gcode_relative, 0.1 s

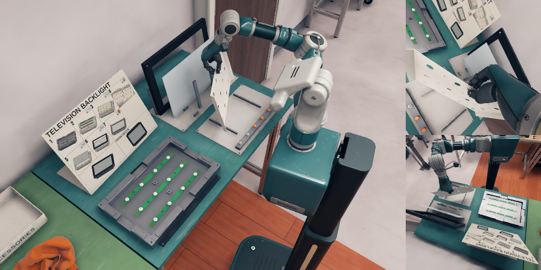R 463 -365 261, -26 -11 -96, 92 27 -28, 0, tips 16 41 124, 24 52 125, 6 52 125, -10 42 56, -22 42 51. Base. Camera 29 692 1205, 27 -59 -76, -91 -42 -1

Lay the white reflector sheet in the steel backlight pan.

G91 G1 X-11.0 Y11.8 Z2.6 A-0.2 B1.1 C4.2 S0.6
